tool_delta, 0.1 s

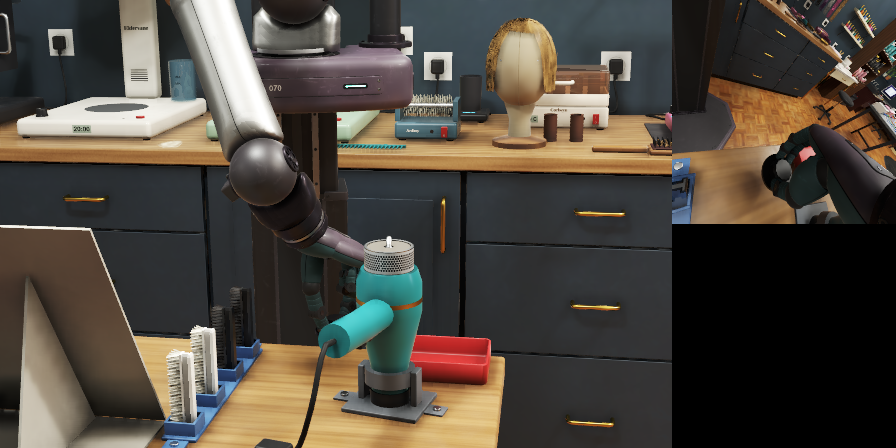R -9 435 1213, 0 100 0, 77 0 64, 26, tips 14 26 124, 24 66 125, 6 68 125, -10 43 56, -22 42 51. Base. Camera 497, 0 25 97, 100 2 0

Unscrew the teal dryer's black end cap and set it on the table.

R501500534500499502485t502516496i499492498m500491497r500499500l500500500 B500500500
